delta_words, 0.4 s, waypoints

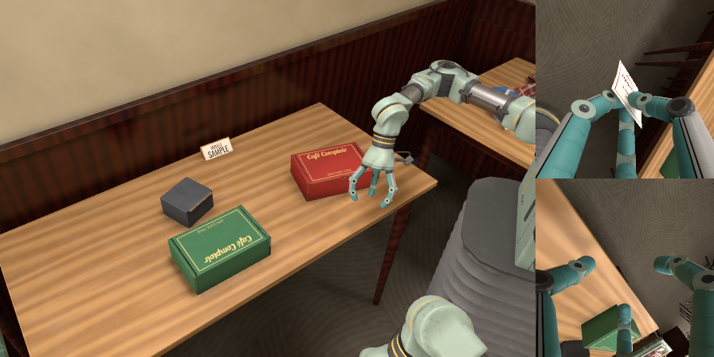R 290 865 883, -15 91 -40, -31 -42 -85, 74, tips 0 -45 147, 39 22 146, -39 22 146. L 143 806 304, -48 87 -14, -83 -50 -25, 0, tips 0 12 145, 6 0 146, -5 0 146. Base. Camera 1796, 0 67 74, 100 0 0

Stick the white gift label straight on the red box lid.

R away 10 cw 3 open 4t500498500i502501500m499501500 L right 1 up 1 away 28 cw 3 open 2t500493497i486505492m515506491 B500500500
